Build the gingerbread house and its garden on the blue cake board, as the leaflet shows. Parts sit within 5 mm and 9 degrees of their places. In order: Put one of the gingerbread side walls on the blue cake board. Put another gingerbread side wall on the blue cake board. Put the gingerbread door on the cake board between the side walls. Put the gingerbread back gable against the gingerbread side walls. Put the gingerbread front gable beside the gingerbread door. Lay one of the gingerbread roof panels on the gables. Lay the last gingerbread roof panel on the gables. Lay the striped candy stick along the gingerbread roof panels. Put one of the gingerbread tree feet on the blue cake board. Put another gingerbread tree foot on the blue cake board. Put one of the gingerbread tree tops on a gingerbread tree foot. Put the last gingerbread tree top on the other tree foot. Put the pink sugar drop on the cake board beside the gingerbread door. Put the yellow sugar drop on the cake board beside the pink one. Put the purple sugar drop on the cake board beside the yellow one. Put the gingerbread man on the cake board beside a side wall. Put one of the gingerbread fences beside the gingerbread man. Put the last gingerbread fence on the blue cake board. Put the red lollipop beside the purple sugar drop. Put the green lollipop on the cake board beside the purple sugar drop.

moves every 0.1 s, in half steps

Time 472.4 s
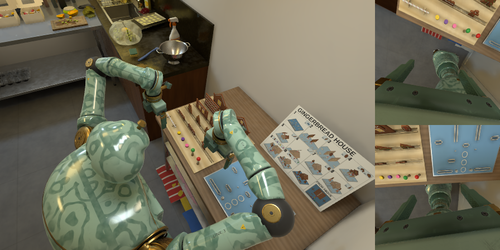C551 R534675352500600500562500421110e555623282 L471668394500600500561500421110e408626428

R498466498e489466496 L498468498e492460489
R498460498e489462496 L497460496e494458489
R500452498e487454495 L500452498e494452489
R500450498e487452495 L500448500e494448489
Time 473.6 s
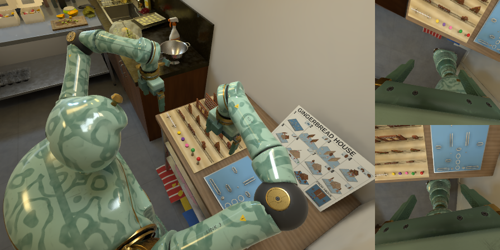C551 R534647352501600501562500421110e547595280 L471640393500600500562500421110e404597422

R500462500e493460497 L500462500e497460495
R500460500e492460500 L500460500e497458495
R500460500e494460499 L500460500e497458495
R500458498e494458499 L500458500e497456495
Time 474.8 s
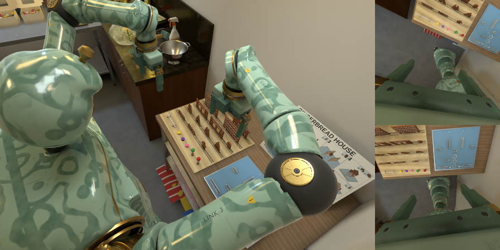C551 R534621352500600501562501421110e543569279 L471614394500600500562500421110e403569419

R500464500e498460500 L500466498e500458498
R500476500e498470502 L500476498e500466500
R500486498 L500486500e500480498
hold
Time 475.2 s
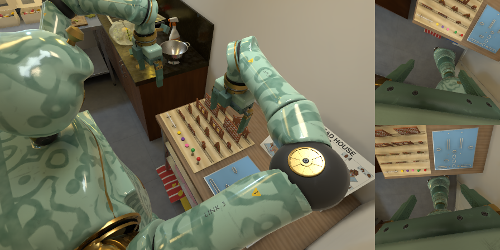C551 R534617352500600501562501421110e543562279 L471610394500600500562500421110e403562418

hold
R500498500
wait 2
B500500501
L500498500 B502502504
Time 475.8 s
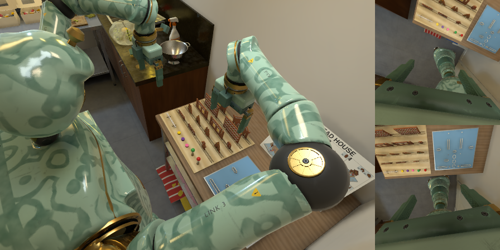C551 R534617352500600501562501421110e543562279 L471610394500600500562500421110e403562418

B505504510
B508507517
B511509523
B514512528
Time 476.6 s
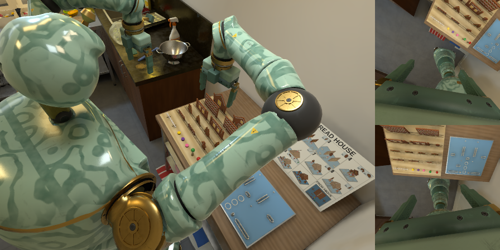C551 R527617380500600501573501432110e546562310 L458610412500600500573500432110e386562425

B524522553
B526523555
B527524557
B527525560
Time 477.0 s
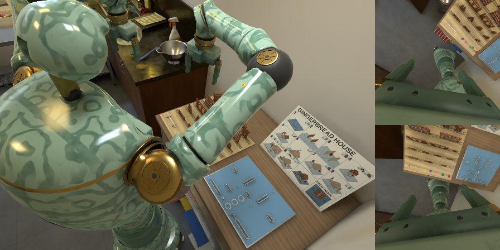C551 R514617408500600501583501445110e545562342 L441610428500600500583500445110e368562430

B528526561
B528526561
B528526562
B528526561
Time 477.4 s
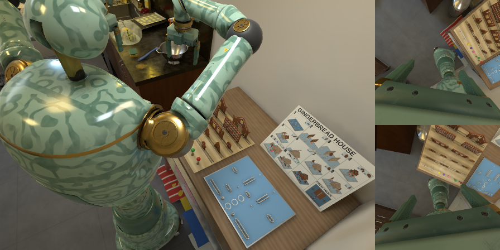C551 R495617437500600500592501461110e537562377 L419610443500600500592500461110e347562431

B528525559
R500498498 B527524558
B525523555
B524522552
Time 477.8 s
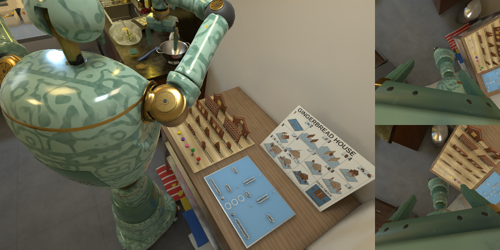C551 R472617460500600500597501477110e524562408 L397610454500600500597500477110e328562429

B522520548
B520518544
B518516539
B516514533
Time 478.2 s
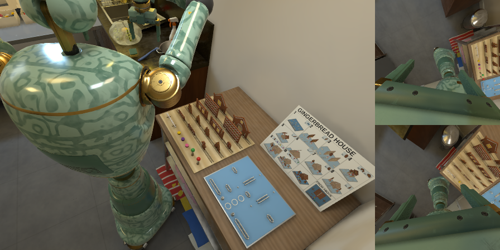C551 R452617475500600500600500490110e511562431 L378610458500600500600500490110e313562426

B513511528
B511509522
R504498497500500500500 B508507516
B505504510
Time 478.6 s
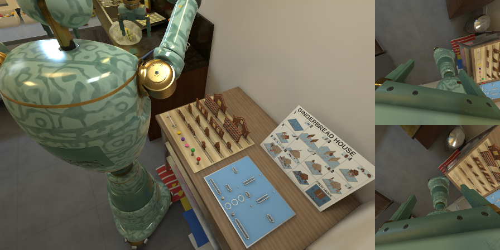C551 R441617482500600500600500497110e502562442 L368610460500600500600500497110e306562423

hold
hold
hold
R500500498
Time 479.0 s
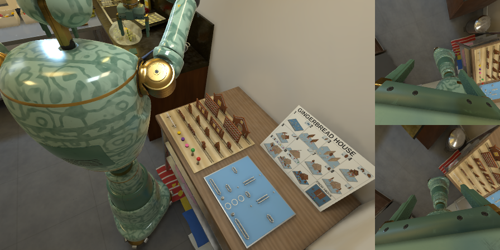C551 R440617482500600500600500498110e502562443 L368610460500600500600500498110e305562423

R491502498499500504500
R482508493496502509500
R473512489491504516500e504516507
R464514483488506523500e506520509
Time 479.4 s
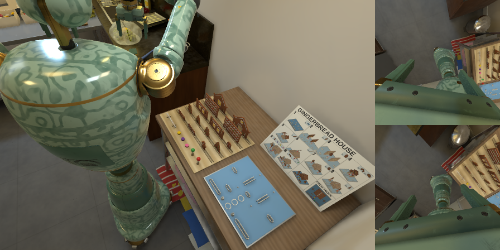C551 R437619481493600497600507496110e502564444 L368610460500600500600500498110e305562423

R453514479485510529500e510528510
R440514473480512535500e513536512
R431510469474516542500e513546516
R424500468469522547500e517554515
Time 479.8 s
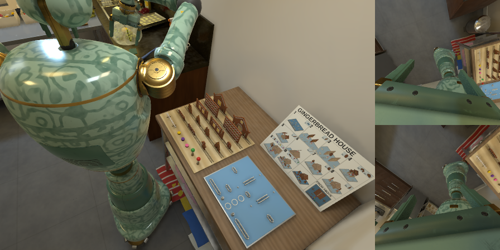C551 R425621476468594485594529485110e504572446 L368610460500600500600500498110e305562423

R420488469462528553500e521558512
R419474471454534556500e521568512
R423458481447540560500e524576509
R432444495437546562500e527582505
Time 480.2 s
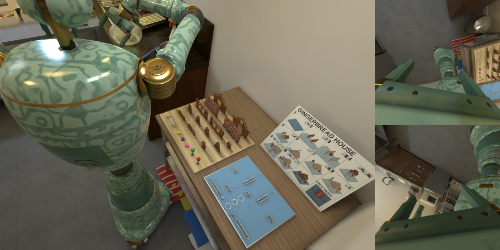C551 R408616471431566472570552451110e508585449 L368610460500600500600500498110e305562423

R445432513427552562500e527586501
R465424538414556562500e527590495
R488424564404558562500e528592488
R516434591396560560500e533590479
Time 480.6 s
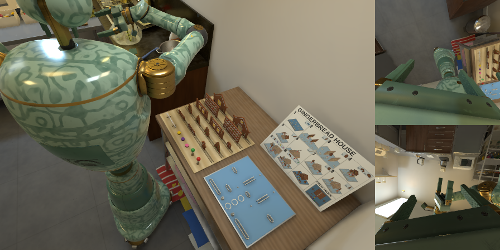C551 R400601478402513482521528406110e513602448 L368610460500600500600500498110e305562423

R545458615387560559500e529596474
R574490634379560559500
R600532643371558558500
R624576640367558557500
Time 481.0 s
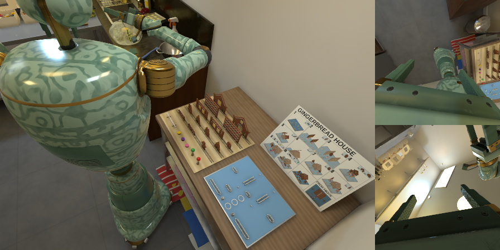C551 R414598505408476532486445418110e520621441 L368610460500600500600500498110e305562423

R642616627370558554500
R653648600377560549500
R663668571384562544500
R669680540392564540500
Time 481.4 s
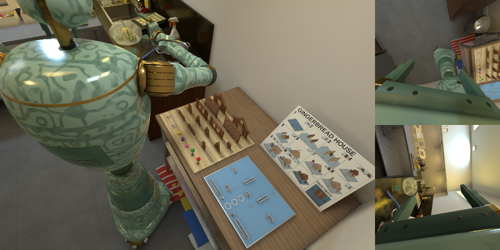C551 R446627527439500579498400499110e527635429 L368610460500600500600500498110e305562423

R668682505397564535500e530546435
R664680471402566532500e528538435
R656666444409566526500e527528440
R642642427418562520500e522520447
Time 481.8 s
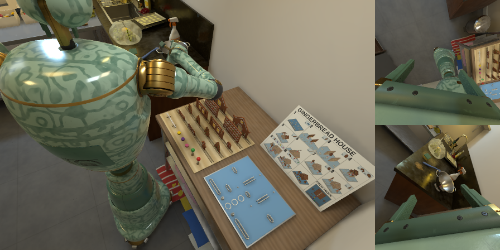C551 R480664522472548583536425556110e533643415 L368610460500600500600500498110e305562423

R624614418428556516500e518514456
R607586413433550513500e513510465
R591564413439544510500e511506473
R579546415446538507500e508504480
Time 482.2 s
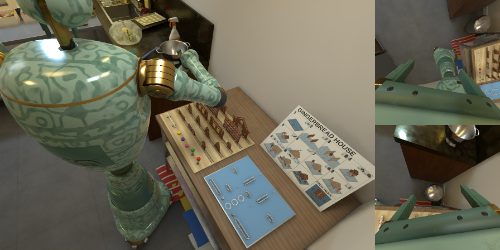C551 R503684504490581557566462565110e537645406 L368610460500600500600500498110e305562423

R569534417450534504500e507504482
R561524418453528501500e505504485
R554516422459524500500e505502485
R549510427464520501500e505502485
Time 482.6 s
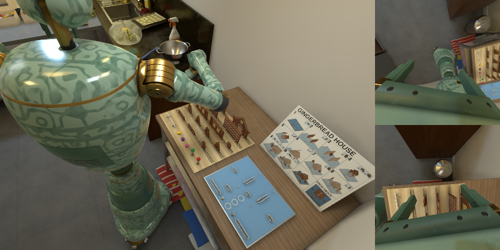C551 R515689489496594533579483559110e538646402 L368610460500600500600500498110e305562423

R544504434467516500500e505500487
R539500441471514500500e504500489
R535498450477510496500e504500491
R530496457481508498500e504500491
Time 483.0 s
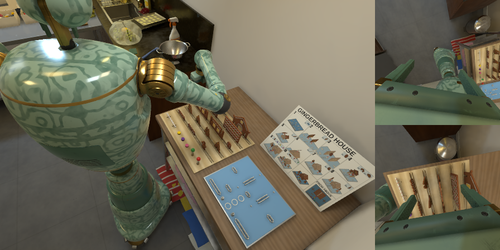C551 R524690475499599510586496551110e539646399 L368610460500600500600500498110e305562423

R524496465483506497500e503500493
R519496474487506498500e501500496
R515496481491504498500e502500498
R510496488494502499500e502500498
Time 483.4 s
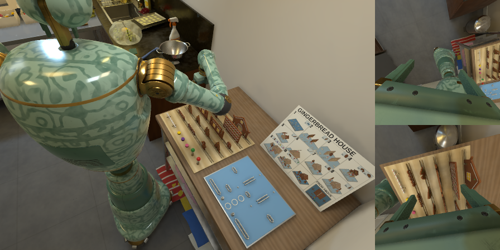C551 R528690469500600501588500548110e540646397 L368610460500600500600500498110e305562423

R505498493
hold
hold
hold
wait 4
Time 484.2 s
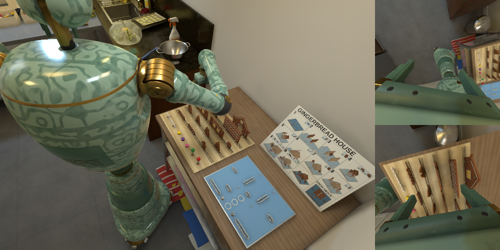C551 R529690468500600500588500548110e540646397 L368610460500600500600500498110e305562423

R500512500500500500460
R502526500500500500460
R502532500500500500460
R502532500500500500460
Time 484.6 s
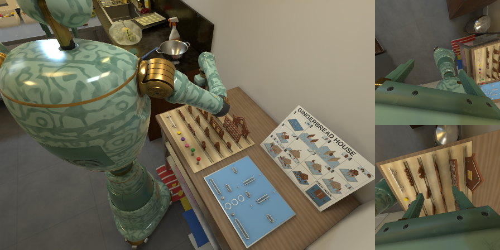C551 R529694468500600500588500548070e538648397 L368610460500600500600500498110e305562423

R502532500502500500460
R502532500502500500460
R502532500
R502532500
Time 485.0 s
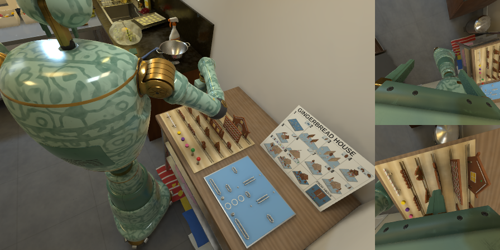C551 R530701468500600500588500548000e536651396 L368610460500600500600500498110e305562423

R502532500
R502532500500500500518
R502530500
R502526498e485514497
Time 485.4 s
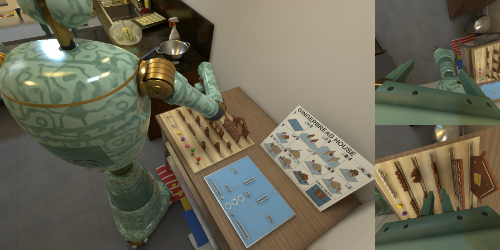C551 R530708468500600500588500548018e533654396 L368610460500600500600500498110e305562423

R502518498
R502508500
R500502500
hold
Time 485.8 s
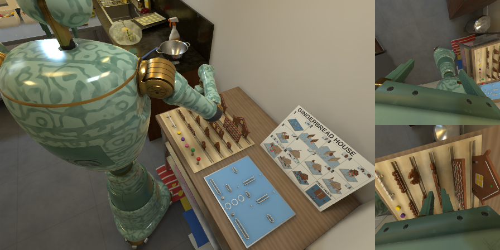C551 R531711468500600500588500548018e532655396 L368610460500600500600500498110e305562423

hold
hold
R500516498
R500532498500502500500
R500542498
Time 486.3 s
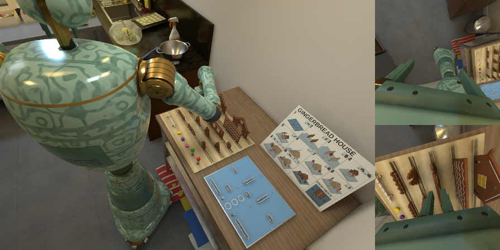C551 R530714468500600500588500547018e531656396 L368610460500600500600500498110e305562423

R502540500
R500534500502500500500
R500522500
R500510498
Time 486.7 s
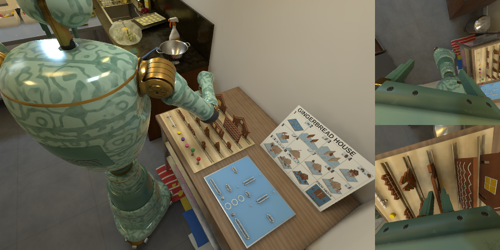C551 R531721468500600500588500547018e528658396 L368610460500600500600500498110e305562423

hold
R500500500
R500500500500500500489
hold
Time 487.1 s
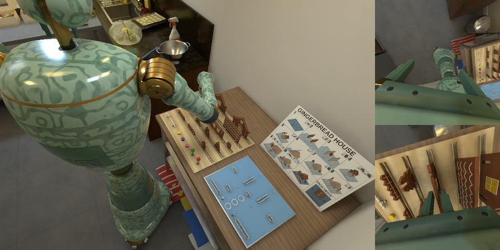C551 R531722468500600500588500547006e528658396 L368610460500600500600500498110e305562423

hold
hold
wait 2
R500484500
R500470500
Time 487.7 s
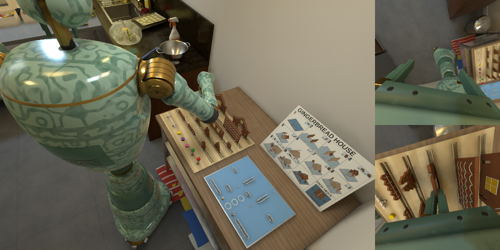C551 R530721468500600500588500547005e529658396 L368610460500600500600500498110e305562423

R500464500
R500466498
R500478498
hold
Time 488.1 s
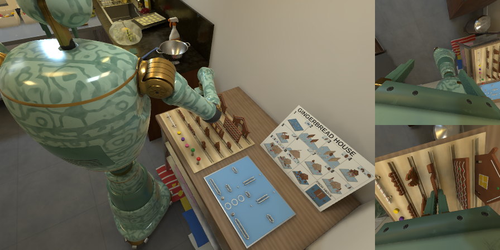C551 R530714467500600500588500547005e531656395 L368610460500600500600500498110e305562423

R502498500
hold
hold
hold
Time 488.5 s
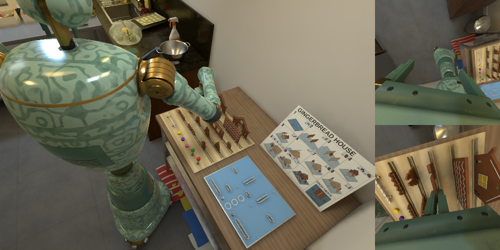C551 R531714467500600500588500547005e531656395 L368610460500600500600500498110e305562423

R500474500
R500446498
R505424487500504500500e529476490
R513416473500510500500e539468480
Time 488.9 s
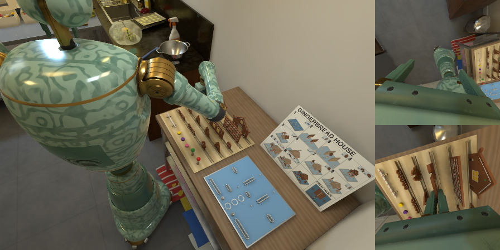C551 R531703466500600501589500545005e535653394 L368610460500600500600500498110e305562423

R524428448500520500500e550458455
R536452424498530500500e553454430
R544478405498536500500e543458410
R547496399498538500500e527468401
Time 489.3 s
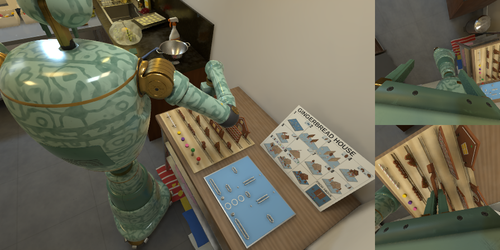C551 R539694450501600501597499525005e544644380 L368610460500600500600500498110e305562423

R547504399498538502500e510478398
R547508399498540502500e494490399
R549510398498540500500e480500402
R551510398498540498500e471504408
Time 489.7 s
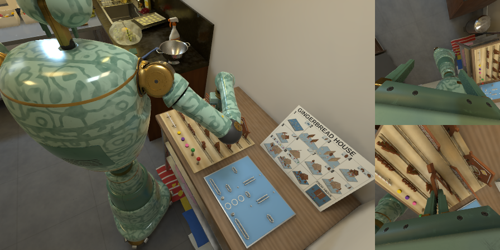C551 R549696429500600501600500496005e543642359 L368610460500600500600500498110e305562423

R551510398498540498500e464504413
R551510398498540500500e459504418
R549510398498540500500e456504425
R549510398498540498500e454502432
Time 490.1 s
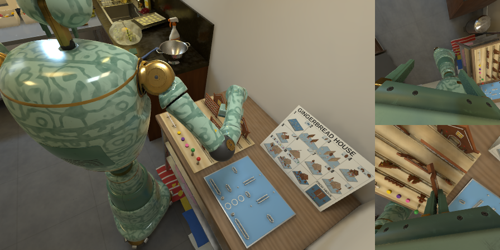C551 R559698407500600501595501468005e534644341 L368610460500600500600500498110e305562423

R551508398498540498500e455500440
R551508396498540500500e457498447
R551510396500540500500
R549510398500538498500
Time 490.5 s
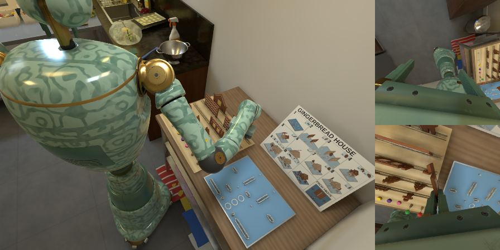C551 R570699386500600501582501442005e525644330 L368610460500600500600500498110e305562423

R549510398498538498500
R551510398498540500500e475498476
R551510398498540500500e480500484
R547512401498538498500e485500489
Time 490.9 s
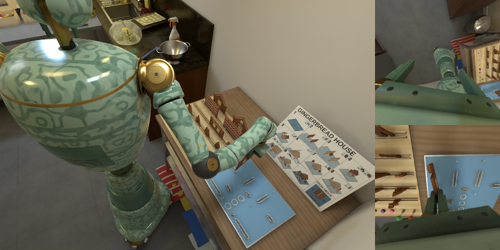C551 R580702364500600500562501422005e520643325 L368610460500600500600500498110e305562423

R542526412500534498500e489506498
R535542430500528498500e494516509
R522552457498518498500
R510550480
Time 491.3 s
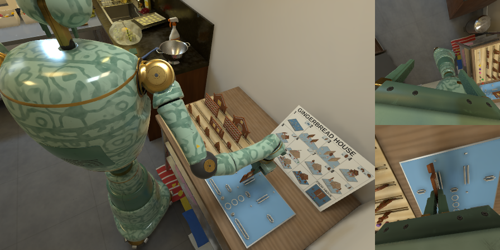C551 R586711351500600500548500412005e519646326 L368610460500600500600500498110e305562423

R503532493500502498500
R502514498
R500502500500500500500
R500500500
hold
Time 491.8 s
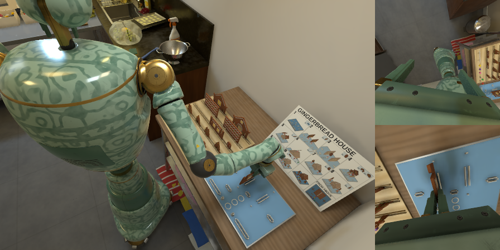C551 R586714351500600500547500412005e518647328 L368610460500600500600500498110e305562423

hold
hold
R500510498
R499520496498500500500
R501522496498502498500
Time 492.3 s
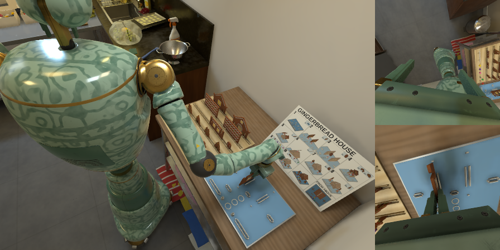C551 R586716351500600500547500412005e518648329 L368610460500600500600500498110e305562423

R502514498
R500510498
R500506500
R500506500
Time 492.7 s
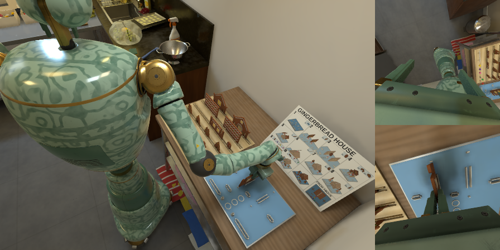C551 R586719350501600499547499412005e518649330 L368610460500600500600500498110e305562423

R500506502
R500506500
R500506500
R500504500
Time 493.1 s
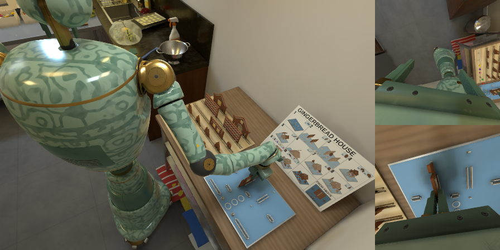C551 R586720350501600499547499412005e518650330 L368610460500600500600500498110e305562423

R500504500
hold
hold
hold
R500500500500500500512
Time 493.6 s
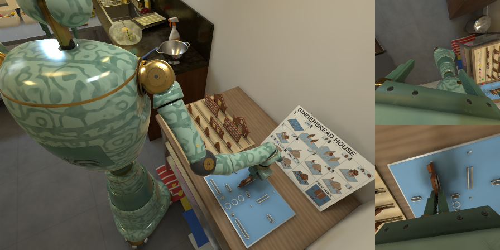C551 R586721350501600499547499412005e518650331 L368610460500600500600500498110e305562423

hold
hold
hold
R500488500
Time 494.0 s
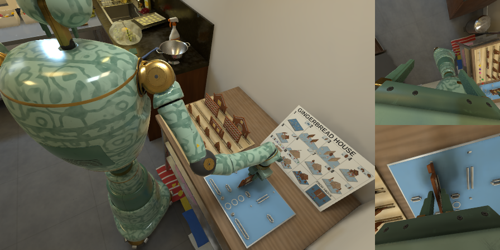C551 R586721350501600499547499412017e518650331 L368610460500600500600500498110e305562423

R498468500
R496446501500498500500
R495426505500496502500
R491422518500488502482e505472476
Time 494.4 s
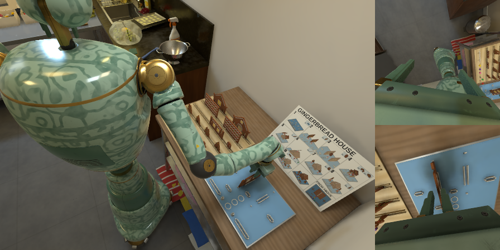C551 R586710351501600499548499412017e518645326 L368610460500600500600500498110e305562423

R482432540500478502500e505478483
R474454556500468502500e505486493
R470478563500464502500
R470496565500462500500
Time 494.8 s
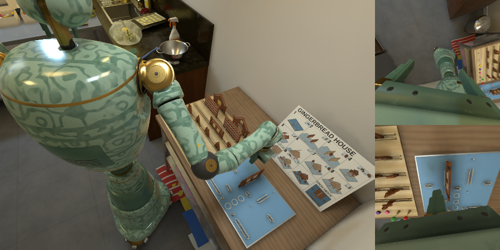C551 R581700361501600499565499424000e519642324 L368610460500600500600500498110e305562423

R469504567500462500500
R468506565500462502500
R470506565500462502500
R470506565502462502500e511514522
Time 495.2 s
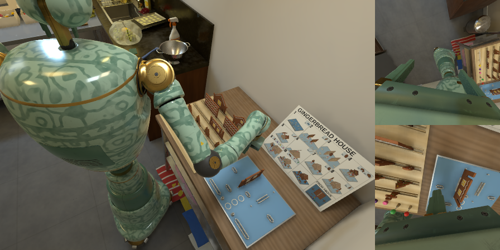C551 R575701376501600499584499445000e522643327 L368610460500600500600500498110e305562423

R470506565502464500500e511516524
R470506563500464500500e515512524
R470506565500462502500e520508527
R470506565500462502500e518508529
